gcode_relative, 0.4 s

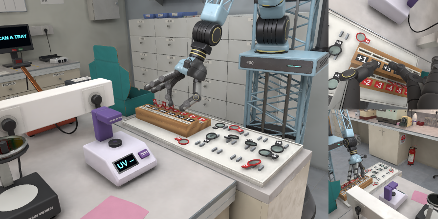R 708 -102 109, 48 -16 -86, 21 -93 29, 27, tips 0 -26 176, 30 124 157, 0 24 178, -30 122 159. Camera 1427 468 430, -70 -62 -35, -65 76 -5

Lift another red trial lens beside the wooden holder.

G91 G1 X53.3 Y53.0 Z-10.5 A2.7 B17.6 C17.5 S26.9
